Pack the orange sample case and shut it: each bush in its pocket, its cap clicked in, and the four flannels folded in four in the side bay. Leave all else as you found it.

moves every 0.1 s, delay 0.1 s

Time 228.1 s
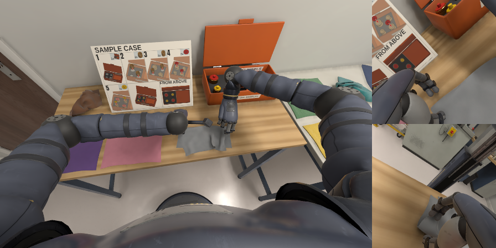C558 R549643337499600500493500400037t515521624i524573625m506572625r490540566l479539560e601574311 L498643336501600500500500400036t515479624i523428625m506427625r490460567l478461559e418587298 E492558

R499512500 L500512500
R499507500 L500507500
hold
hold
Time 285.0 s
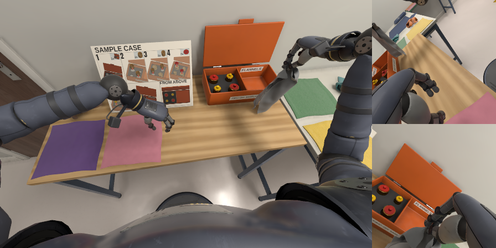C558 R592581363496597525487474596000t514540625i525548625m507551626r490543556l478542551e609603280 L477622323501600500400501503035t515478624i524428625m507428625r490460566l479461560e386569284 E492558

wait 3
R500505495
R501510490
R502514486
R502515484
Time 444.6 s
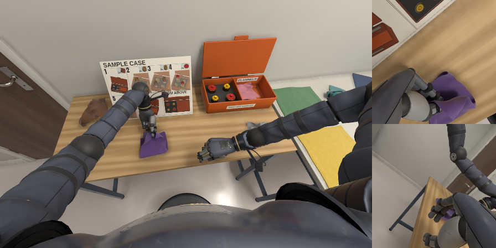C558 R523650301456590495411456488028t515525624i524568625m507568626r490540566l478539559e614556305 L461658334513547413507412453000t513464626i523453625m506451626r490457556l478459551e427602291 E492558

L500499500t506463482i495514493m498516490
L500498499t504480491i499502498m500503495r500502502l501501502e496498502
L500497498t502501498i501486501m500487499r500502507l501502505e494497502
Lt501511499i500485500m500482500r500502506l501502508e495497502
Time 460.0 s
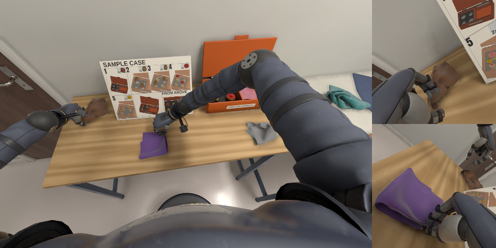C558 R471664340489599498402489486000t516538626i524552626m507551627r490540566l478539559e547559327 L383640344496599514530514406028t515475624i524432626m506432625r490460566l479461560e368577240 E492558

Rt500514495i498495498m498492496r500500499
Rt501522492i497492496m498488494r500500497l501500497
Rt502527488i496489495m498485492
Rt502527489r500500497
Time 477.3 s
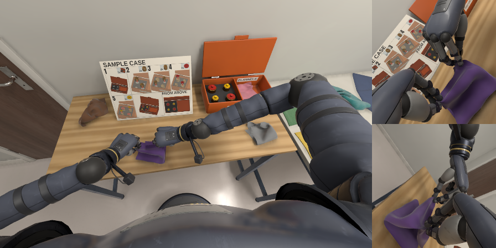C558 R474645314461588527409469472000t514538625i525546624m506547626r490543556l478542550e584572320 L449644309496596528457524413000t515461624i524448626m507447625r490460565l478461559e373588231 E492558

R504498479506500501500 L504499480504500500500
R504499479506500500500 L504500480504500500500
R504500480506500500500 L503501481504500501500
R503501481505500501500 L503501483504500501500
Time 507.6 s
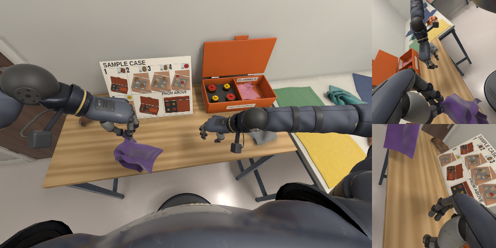C558 R528637319500600500411500546034t515522624i524571626m506571625r490540566l478539559e624564291 L460594302500600500403500478000t517467624i525452625m506454625r490457556l478458551e369563259 E492558

hold
hold
hold
hold
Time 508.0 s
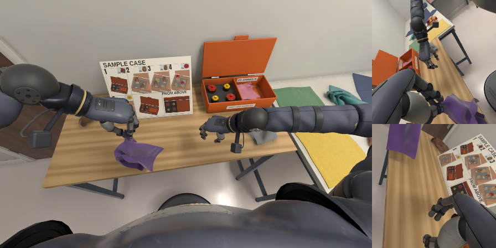C558 R528637319500600500411500546034t515522624i524571626m506571625r490540566l478539559e624564291 L459594302500600500403500478000t517467624i525452625m506454625r490457556l478458551e369563259 E492558

hold
hold
hold
hold
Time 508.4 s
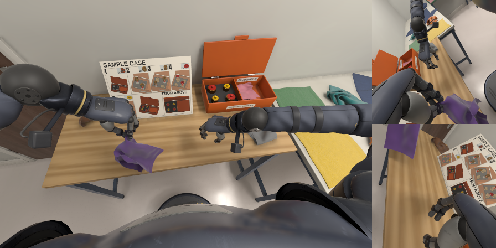C558 R528637319500600500411500546034t515522624i524571626m506571625r490540566l478539559e624564291 L459594302500600500403500478000t517467624i525452625m506454625r490457556l478458551e369563259 E492558

R495500500497501502500t500497500i500503500m500503500
R489499500493502504500t500492500i500508500m500508500
R485498500489504506500
R483498500487505507500
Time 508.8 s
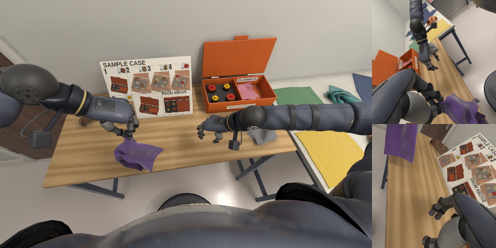C558 R524637319495599491413500549046t515516624i524578626m507578625r490540566l478539559e622565294 L459594302500600500403500478000t517467624i525452625m506454625r490457556l478458551e369563259 E492558

R481498499486505507500
R481498499485505507500
R481498499485505508500
R481499500486505508500
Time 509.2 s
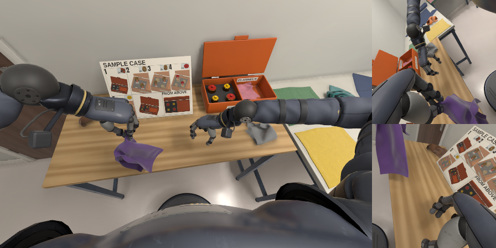C558 R515636317483594471416502555050t515514624i524579626m506579625r490540566l478539559e618566299 L460594302500600500403500478000t517467624i525452625m506454625r490457556l478458551e369563259 E492558

R480499500486506508500e489504511
R480499499485506508500
R481499499485505508500
R481499499485505508500
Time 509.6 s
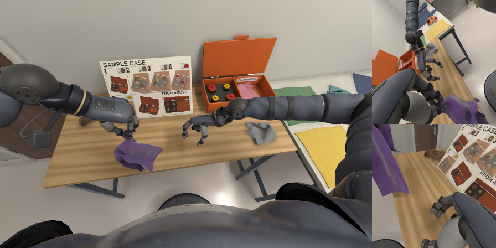C558 R506635317469583453421505561050t515514624i524579626m506579625r490540566l478539559e613569303 L460594302500600500403500478000t517467624i525452625m506454625r490457556l478458551e369563259 E492558

R481499499485505508500
R481500499486505508500
R481500499486506508500
R481500498485506508500
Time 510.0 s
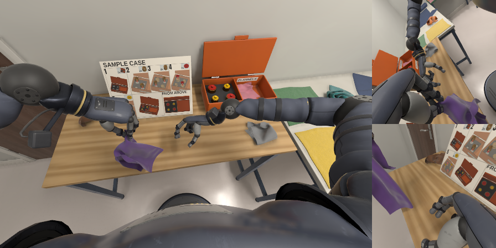C558 R498634316456567440425510565050t515514624i524579626m506579625r490540566l478539559e609576304 L459594302500600500403500478000t517467624i525452625m506454625r490457556l478458551e369563259 E492558

R480500498485505508500
R480500498485505508500
R481500498486505507500
R482500498487505507500
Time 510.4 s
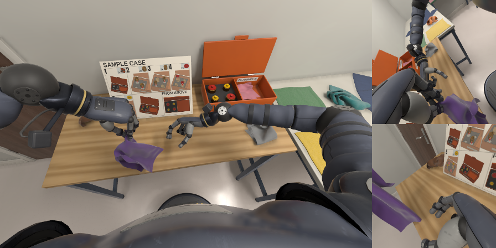C558 R489634314445547431428516568050t515514624i524579626m506579625r490540566l478539559e604585303 L460594302500600500403500478000t517467624i525452625m506454625r490457556l478458551e369563259 E492558

R485500498489505506500
R488500498491504505500
R493500499494502503500
hold
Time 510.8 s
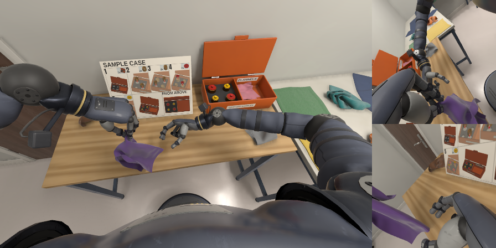C558 R483633314439533428430520569050t515514624i524579626m506579625r490540566l478539559e601591302 L460594302500600500403500478000t517467624i525452625m506454625r490457556l478458551e369563259 E492558

hold
hold
R496502495
R491504490e495500504
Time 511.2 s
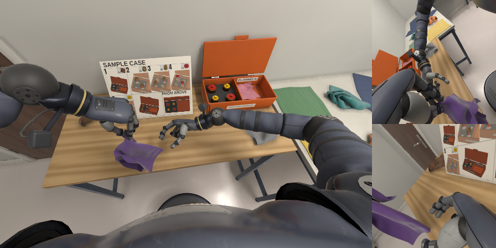C558 R483633313439533428430520569050t515514624i524579626m506579625r490540566l478539559e600591302 L459594302500600500403500478000t517467624i525452625m506454625r490457556l478458551e369563259 E492558

R487506486
R486507486
R487507486
R489505488
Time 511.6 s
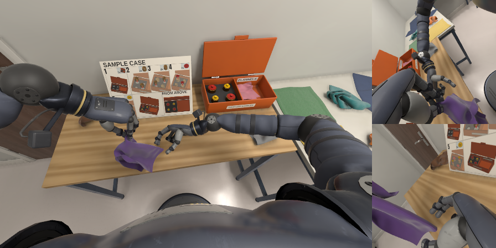C558 R477636307439533428430521569050t515514624i524579626m506579625r490540566l478539559e597593303 L460594302500600500403500478000t517467624i525452625m506454625r490457556l478458551e369563259 E492558

R494503493
hold
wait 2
Rt500506500i500495500m500495500
hold
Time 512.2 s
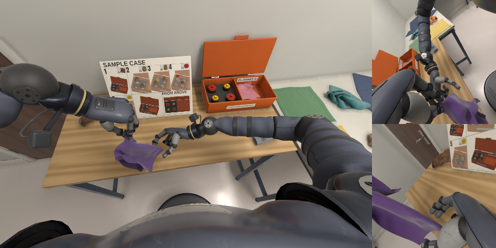C558 R476637306439533428430521569048t515515624i524578626m506579625r490540566l478539559e596593303 L460594302500600500403500478000t517467624i525452625m506454625r490457556l478458551e369563259 E492558

Rt500506500i500494500m500495500
Rt500504500i500494500m500495500
Rt500504500i500494500m500495500
Ri500494500m500495500
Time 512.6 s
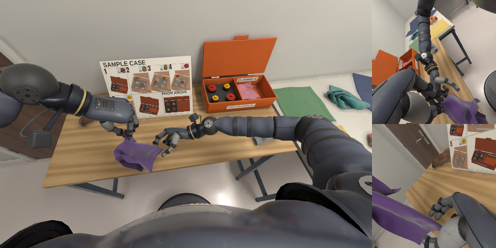C558 R476637306439533428430521569034t515522624i524570626m506571625r490540566l478539559e596593304 L460594302500600500403500478000t517467624i525452625m506454625r490457556l478458551e369563259 E492558

Rt500504500i500494500m500495500
Rt500504500i500494500m500495500
Rt500504500i500493500m500495500
Rt500504500i500493500m500495500
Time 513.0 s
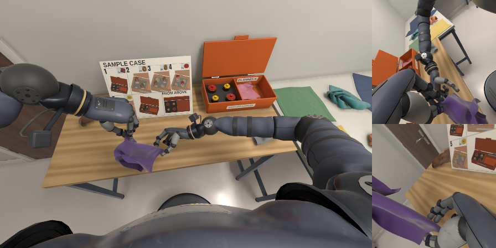C558 R476637306439533428430521569023t515526624i524563626m506565625r490540566l478539559e596593304 L460594302500600500403500478000t517467624i525452625m506454625r490457556l478458551e369563259 E492558

Rt500504500i500493500m500495500
Rt500505500i500493500m500495500
Rt500505500i500493500m500495500
Rt500505500i499493499m500495500
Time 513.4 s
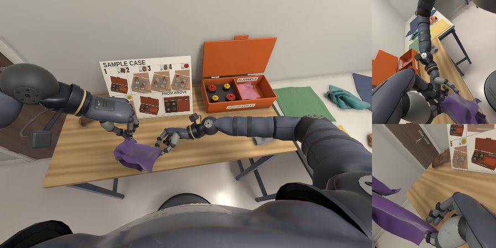C558 R476637306439533428430521569011t515531624i524555626m506559625r490540566l478539559e596593304 L460594302500600500403500478000t517467624i525452625m506454625r490457556l478458551e369563259 E492558

Rt500505500i499493499m500495500
Rt500505500i500494499m500495500
Rt500505500i500496499m500495500
Rt500506500m500494500
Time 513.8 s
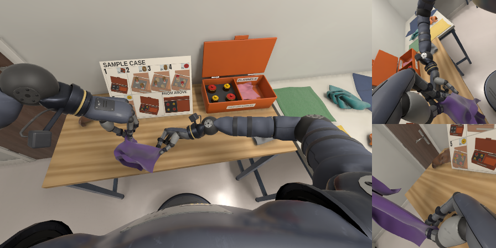C558 R476637306439533428430521569001t515535625i524548625m507554626r490540566l478539559e596593304 L460594302500600500403500478000t517467624i525452625m506454625r490457556l478458551e369563259 E492558

Rt500508499m500494499
Rt500505499m500497499
Rt502521492i496491496m499490494r500500499l501500499
Rt504536483i494483492m498483489r500500497l501500497
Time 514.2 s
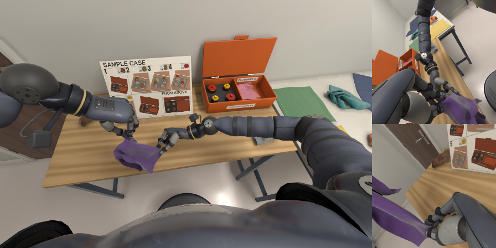C558 R476637306439533428430521569000t515536626i524549625m507552627r490540566l478539559e596593304 L460594302500600500403500478000t517467624i525452625m506454625r490457556l478458551e369563259 E492558

Rt506546473i492478488m497477485
Rm497478486r500500497
Rr500500497l500500498
Rt506543475l500500498
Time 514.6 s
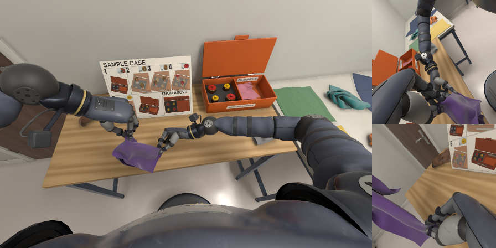C558 R476637306439533428430521569000t516539624i524549625m506547624r490540562l479540556e596593304 L460594302500600500403500478000t517467624i525452625m506454625r490457556l478458551e369563259 E492558

Rr500500497l500501498
Rr500500497l501501498
Rl500501498
Rr500501498l500501498
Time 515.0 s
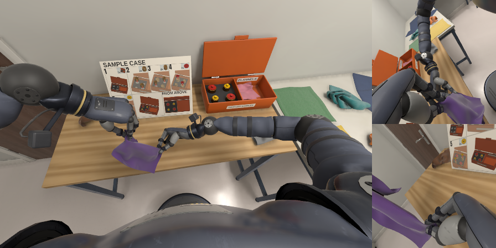C558 R476637306439533428430521569000t516539624i524549625m506548624r490540559l479541553e596593304 L460594302500600500403500478000t517467624i525452625m506454625r490457556l478458551e369563259 E492558

Rl500501498e500505496
Rr500501499e501512490
R500500499r499501499e501517485
Re500518483
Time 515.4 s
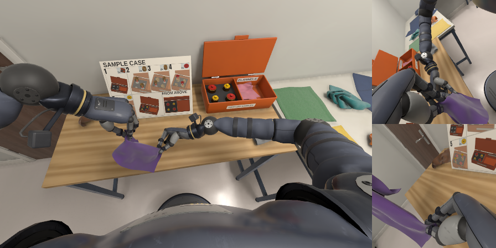C558 R476637306439533428430521569000t516539624i524549625m506548624r490541557l479542551e596597300 L460594302500600500403500478000t517467624i525452625m506454625r490457556l478458551e369563259 E492558

Rr500501499l500500499e498519482
Rr500501499e497520481
Re496520480
R504499501502501498500r500502499e501510487 L500502501500497500500
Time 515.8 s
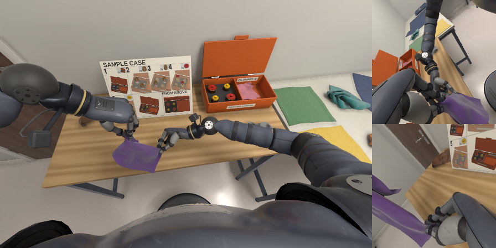C558 R476637306439533428430521569000t516539624i524549625m506548624r490542556l478542551e595606292 L460594302500600500403500478000t517467624i525452625m506454625r490457556l478458551e369563259 E492558

R509497503505501495500e508498496 L500504503500493500500
R515495505508502492500e514487503 L501507504500489500500
R519494506510502490500 L501510505500486500500
R522494506511502488500 L500511505500485500500
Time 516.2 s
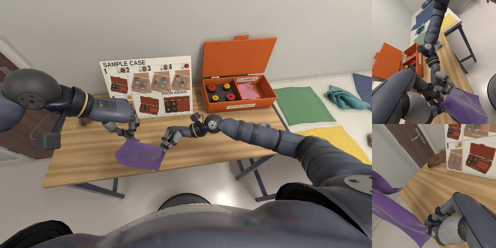C558 R481636308441547434434520573000t516539624i524549625m506547624r490543556l478542550e600602292 L460597303500600500407500463000t517467624i525452625m506454625r490457556l478458551e369564258 E492558

R522494506511502488500 L500511505500484500500
R521493507511503488500 L500511506500484500500
R521494506511503488500 L501512506500484500500
R521494506511503488500 L501512506500483500500
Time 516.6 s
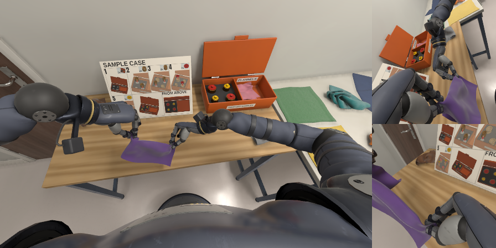C558 R491634311449567446441519579000t516539624i524549625m506547624r490543556l478542550e607595293 L460602306500600500418500443000t517466624i525452625m506454625r490457556l478458551e369566257 E492558

R520493507511502488500 L501512506500483500500
R518492507511502487500 L501513506501484500500
R516492506512502487500 L502513506501484500500
R515491505512502488500 L502513505500484500500e506509508
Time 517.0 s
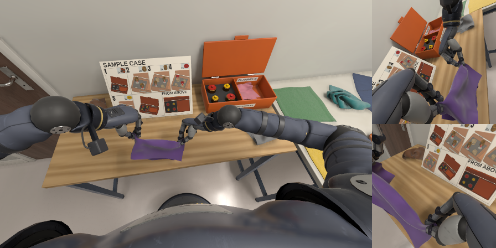C558 R499632314461583460447515584000t516540624i525550626m506547624r490543556l478542550e610590293 L460607309501600500434501425000t517466624i525451625m506454625r490457556l478458551e370570258 E492558

R514491505511503488500 L502514506500484501500
R513491506511503487500 L502514506500484501500
R512491506511503487500 L503515506500484500500
R512491506511502488500 L502515506500484500500
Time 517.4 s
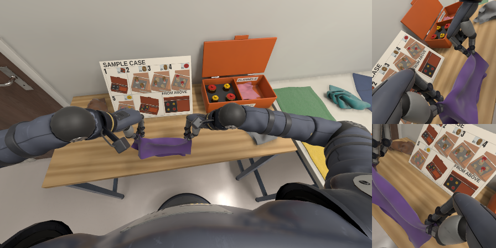C558 R506628317476594476454510588000t516540624i525550626m506547624r490543556l478542550e609588296 L461613311500600500454500411000t517466624i525451625m506454625r490457556l478458551e374575262 E492558

R511490506511502488500 L502515506500484500500
R510490505511502488500 L503515506501484500500
R510490505511503488500 L503515506501485501500
R509492504510503489500e491496512 L502512505500487501500
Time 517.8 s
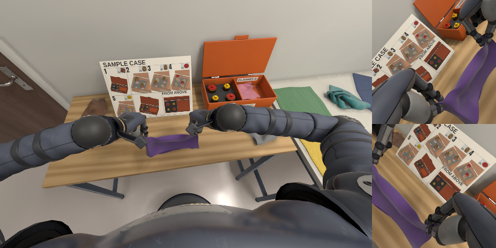C558 R511624321492599493458503591000t516540624i525550626m506547624r490543556l478542550e606587300 L462620314500600500475500403000t517466624i525451625m506454625r490457556l478458551e379583266 E492558

R507493504508502491500 L502509504500489500500
R505497502 L501506502500493500500
R502499500501500498500
hold
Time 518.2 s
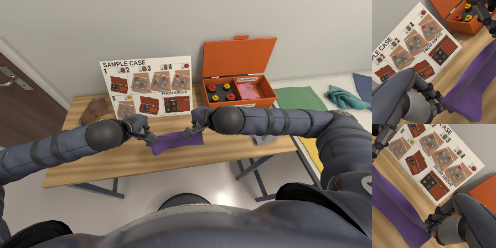C558 R514622322500600500460500592000t516540624i525550626m506547624r490543556l478542550e604586302 L463622315500600500486500401000t517465624i525451625m506454625r490457556l478458551e382586268 E492558

hold
hold
hold
hold
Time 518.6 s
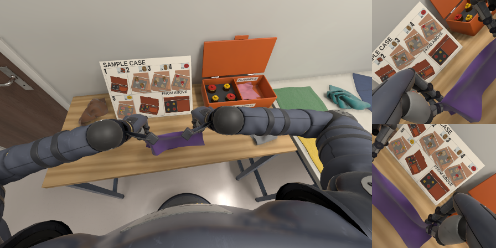C558 R514622322500600500460500592000t516540624i525550626m506547624r490543556l478542550e604586302 L463622315500600500486500401000t517465624i525451625m506454625r490457556l478458551e382586268 E492558

R500500500
hold
hold
hold
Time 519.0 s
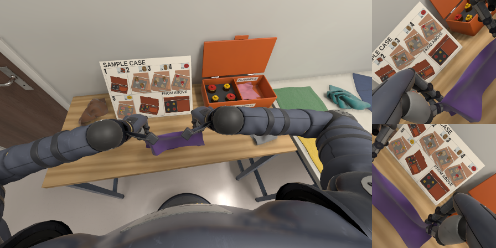C558 R513622322500600500460500592000t516540624i525550626m506547624r490543556l478542550e604586302 L463622315500600500486500401000t517465624i525451625m506454625r490457556l478458551e382586268 E492558

hold
hold
R499504497500501500500 L498505496500499500500
R498508493500502500500 L496511493500498500500
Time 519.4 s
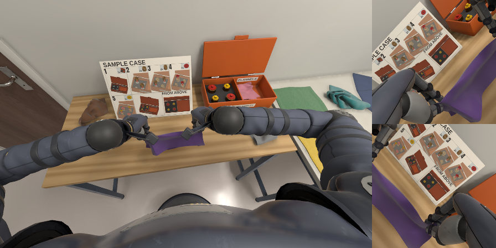C558 R513623322500600500460500592000t516540624i525550626m506547624r490543556l478542550e604587302 L462623314500600500486500401000t517465624i525451625m506454625r490457556l478458551e382586267 E492558

R496512489500503500500 L494515490500497500500
R496513488500504500500 L494516488500496500500
R496514488500504500500 L494517488500496500500
R496514489500503499500 L494518488500497500500e495502487
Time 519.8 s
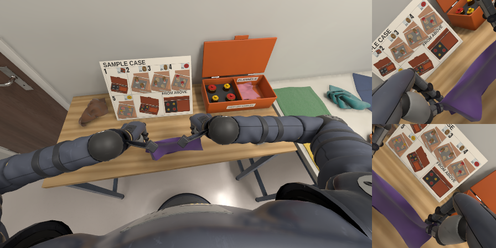C558 R512628317499600500465500594000t516540624i525550626m506547624r490543556l478542550e601592301 L460630310500600500491500400000t517465624i525451625m506454625r490457556l478458551e380589262 E492558

R496515490500503499500 L494518489500497500500
R496515492500503500500 L494518491500497500500
R497516497500503500500 L495520497
R498517505 L496520504500498500500
